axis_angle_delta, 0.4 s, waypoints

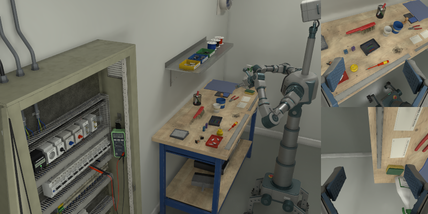R 398 -405 216, 0 -37 -93, 100 -1 0, 96. L 403 261 475, 64 -52 -56, -55 -83 14, 96. Base. Camera -97 2645 1427, 40 -81 -43, -90 -44 -1

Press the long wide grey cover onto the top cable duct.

right position: 0.0 0.0 0.0; rotation: 0.04 0.31 0.95 0.3; gripper: 4.4
left position: -0.1 -0.3 -7.1; rotation: 0.61 0.13 -0.78 17.7; gripper: 5.6
base: 0.0 0.0 0.0
